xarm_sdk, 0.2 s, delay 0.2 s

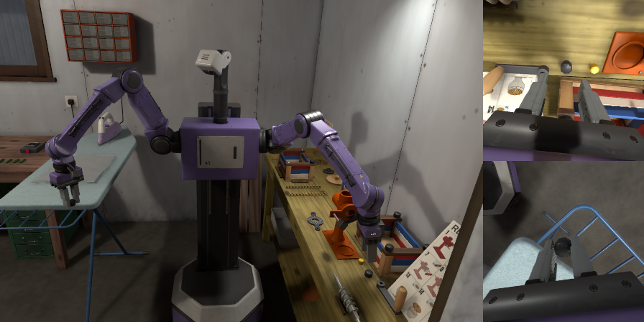R 334 -546 165, 0 0 -100, 80 -60 0, 25. L 591 473 101, 2 19 -98, -99 14 0, 48. Base. Camera 1406 -48 760, -92 10 -38, 9 99 4
right.set_servo_cartesian([333.8, -546.4, 165.3, -179.9, 0.0, 53.0])
right.set_gripper_position(230)
left.set_servo_cartesian([590.9, 472.7, 101.0, 179.8, 11.1, -98.2])
left.set_gripper_position(433)
base.move(0.0, 0.0, 0.0)

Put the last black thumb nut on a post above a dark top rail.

right.set_servo_cartesian([333.8, -546.3, 165.4, -179.9, 0.0, 53.0])
right.set_gripper_position(4)
left.set_servo_cartesian([589.6, 478.6, 78.7, 180.0, 12.5, -81.2])
